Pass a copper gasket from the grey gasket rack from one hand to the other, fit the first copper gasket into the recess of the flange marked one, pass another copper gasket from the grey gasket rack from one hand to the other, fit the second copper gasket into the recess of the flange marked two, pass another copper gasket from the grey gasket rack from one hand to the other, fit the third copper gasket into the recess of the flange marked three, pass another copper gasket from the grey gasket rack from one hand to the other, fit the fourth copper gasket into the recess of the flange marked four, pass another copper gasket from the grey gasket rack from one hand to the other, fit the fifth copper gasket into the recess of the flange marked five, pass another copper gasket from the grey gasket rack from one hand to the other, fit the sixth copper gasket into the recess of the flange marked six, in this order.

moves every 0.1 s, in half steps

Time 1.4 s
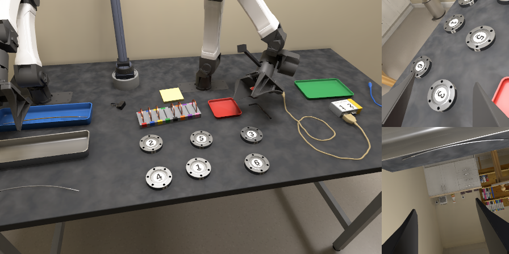C542 R386615364521547414598496522075 L543617411463549421449560561075

R500500500500500500497
R512496509502490504500 L491492500501508493500
R533492523504476507500 L476480502503520485497
R559496546512454514500 L454464504504538470500
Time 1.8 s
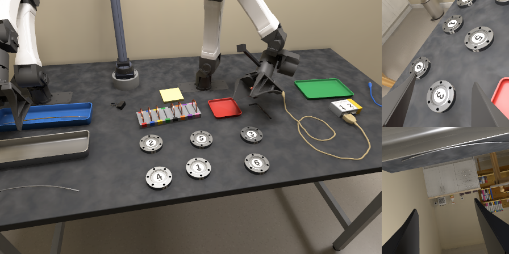C542 R388616365523548416597497525072 L542617411461550423452561563072

R587506573521432523500 L432446505505556459500
R604506587523416526500 L422440503502568449500
R610508595524408528500 L420444500499570444500
R609510596521408527500 L424458489494568439500
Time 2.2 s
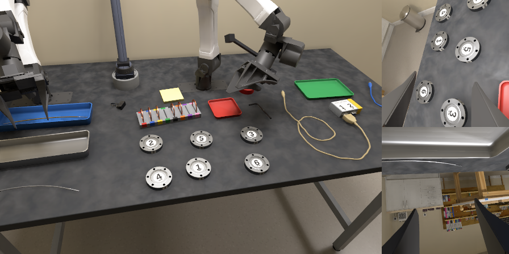C542 R401615373543556430584502554072 L533609410453558433483569571072

R609506591515410524500 L431470474485564435500
R609498591510412519500 L434478463478562434500
R609492589508412514500 L435484456473558437500
R608490587506414511500 L435490451468556440500
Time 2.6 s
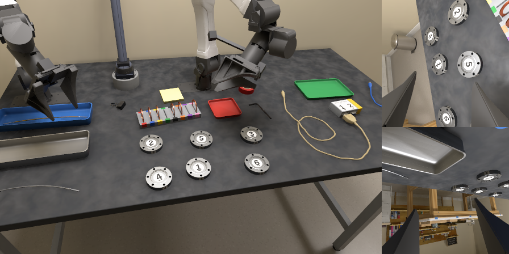C542 R420616387563567461549505587072 L518604405449566445530573561072

R607492585505412509500 L429490449464556442500
R607494585504412507500 L423494451464558447500
R606496583505412504500 L419498451465558453500
R609498580503412501500 L423500455470554462500
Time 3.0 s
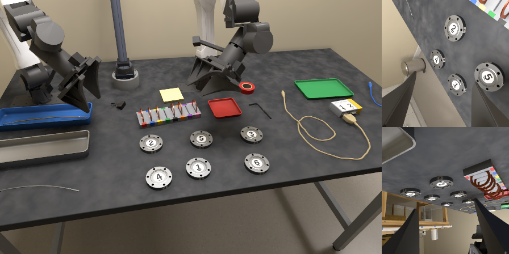C542 R437616399571570490510503599072 L504604401446570452561571536072

R613504578501412497500 L430498463472546470500
R605514564500420496500 L443498474480536479500
R590526545499434494500 L456498483486526487500
R565532524500454496500 L472498490492518493500
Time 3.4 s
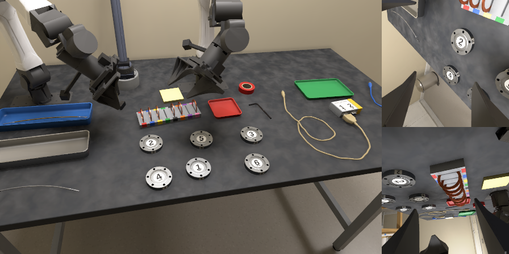C542 R450618407569571514478502598072 L494604399443570457571568518072

R543530508501472497500
R530518502499484498500 L496496488
R524504498498490496500
hold
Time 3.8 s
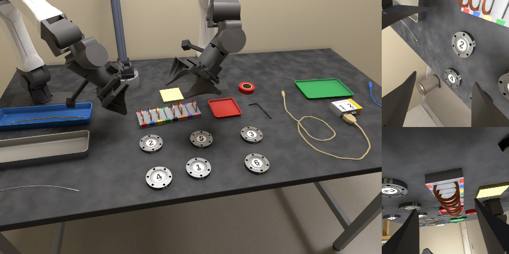C542 R453624408565572522469499595072 L493605399442571459572568516072

hold
R520492498499496494494
R522510499501500497500
R531528503502506499500
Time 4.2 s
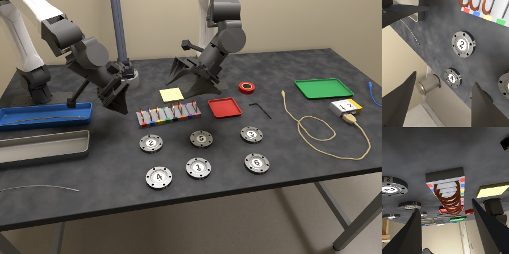C542 R454624408566572522468500595066 L493604399442571459572568516072

R555548509501508497500
R574562515502510495500
R569568515501508497500
R551564514502506499500
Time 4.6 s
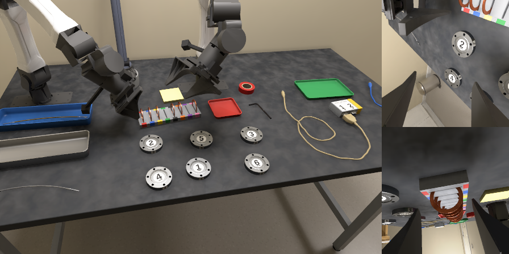C542 R462632411566572523469498595066 L493604399442571459572568516072

R532548508501506502500
R519536506501504502500
R509530504500502504500
R501528506
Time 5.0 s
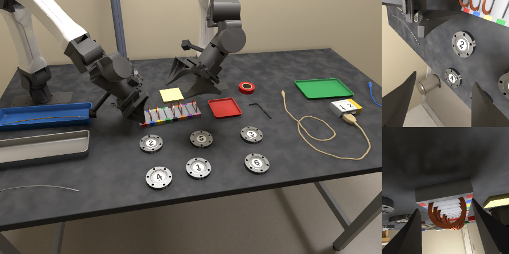C542 R465636412566572523469498595066 L493604399442571459572568516072

R498524505501502506500
hold
hold
R497516504502502504479
hold
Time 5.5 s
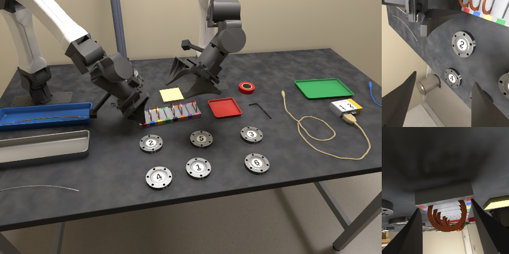C542 R465637412566572523470498595053 L493604399442571459572568516072

hold
hold
R496502505 L491486500498508505500
R491478505503500505497 L476470522506516524500
R496444509506500499500 L455450534511526542500
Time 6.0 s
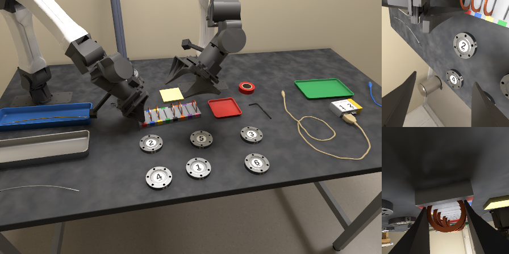C542 R465637412565572523470497595047 L492603400439569461570570514072

R508408514511498492500 L435432535514532556500
R530364509516498466500 L428444518512528555500
R561322494519498430500 L430478492507516537500
R566308476519500408500 L441512487504508520500
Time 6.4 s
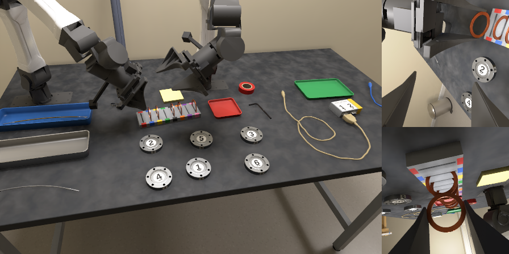C542 R468622412574562526470496595047 L483598402423557472556582512072

R558314455517504397500 L453534493506504506500
R533350452514504408500 L472540504509502500500
R509398461515506431500 L486532503510500497500
R496450472515506456500
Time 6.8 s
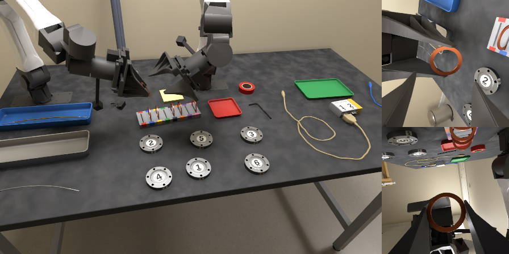C542 R472605403593528523476501597047 L479601403421557475555582512072

R490500482516506482500
R489524492514506497500
R492524498
R496522500
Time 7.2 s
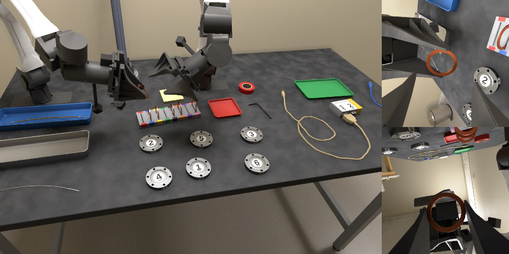C542 R471606401595523521479497598047 L479602403422557475556582512072

hold
hold
L493510495499498498494
L483508486496496497500
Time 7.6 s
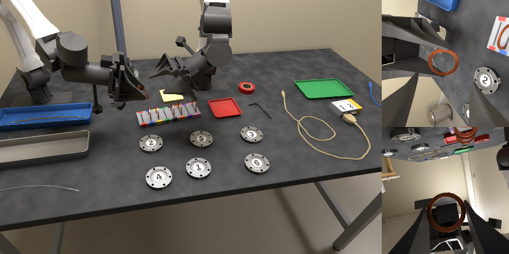C542 R471606401595523521479497598047 L478602402422557475556582512066

L463518477497494499500
L444528469498492501500
L445534473501492502500
L457534480503494501500
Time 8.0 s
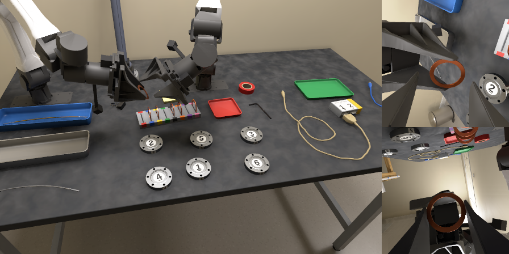C542 R471606401595523521479497598047 L471605401421556475555583511066

L474528485504494498500
L484524491504496498500
L487520498504498498500
hold
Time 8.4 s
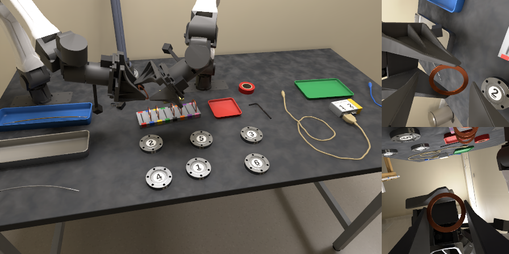C542 R471606401595523521479497598047 L469606400421556474555583512066

L495518503506500499500
hold
hold
hold
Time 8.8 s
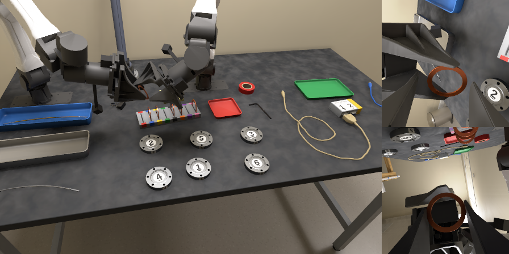C542 R471606401595523521479497598047 L468607400421556475555583512066

L496512502505498497480
hold
hold
L496510502504500500500
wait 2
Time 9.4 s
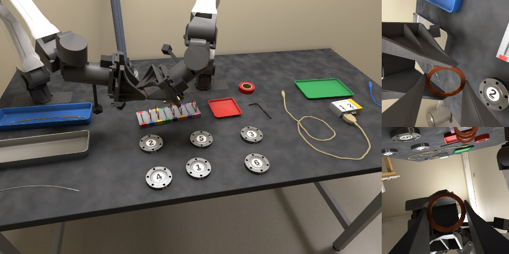C542 R471606401595523521479497598047 L469607400422557474555582513048

R498514501504500503513
hold
hold
hold
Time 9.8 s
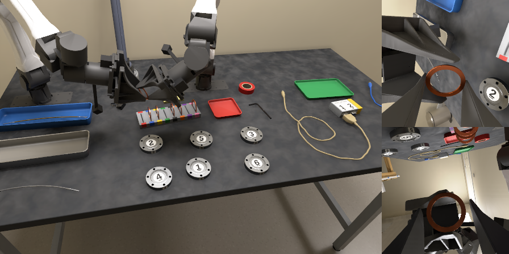C542 R471606401595523521479497598060 L469607400422557475555582513048

R496514502504500503512 L500506504
R492522502504500507500 L522492520503504496500
R485532506503500514500 L551482531501508488500
R459556517499498537500 L597500516496512463500
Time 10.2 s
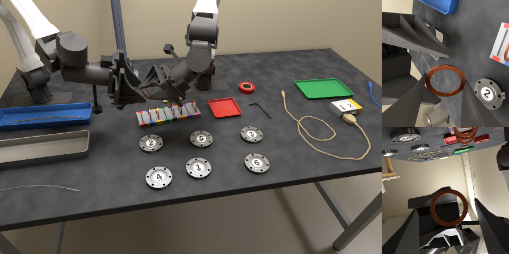C542 R470607401595524521479496598072 L472608402423560476558580515048

R428578530492494561500 L634518480488512436500
R401584535483490582500 L645538428478510417500
R389570539474484587500 L643562391475506407500
R412556531469482581500 L631570372472506406500
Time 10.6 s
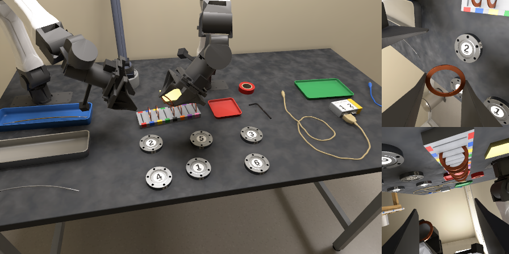C542 R462617406582553523477494597072 L489610390444577469580560505048

R445554521468484567500 L622562359466504407500
R498550513475490543500 L619548354462504409500
R544550506484496520500 L615536347459502411500
R554548507491498509500 L605532345457500416500
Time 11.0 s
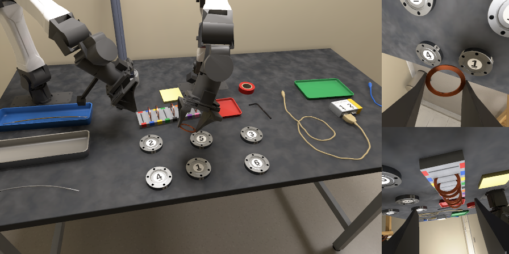C542 R460622410569569522471498596072 L502617374472587459595530498048

R546538509497498504500 L590534351459500424500
R539516504 L563554389469500442500
L534572432481502460500
L510576472491504475500
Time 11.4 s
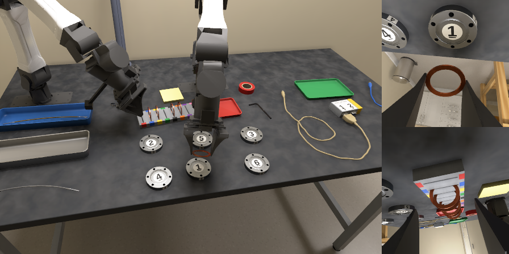C542 R464628412566572524469497595072 L511625357498584446600500496048

R520492491497502495500 L494580506503506485500
L487570523510506493500
L487554523512506496500
L491534516
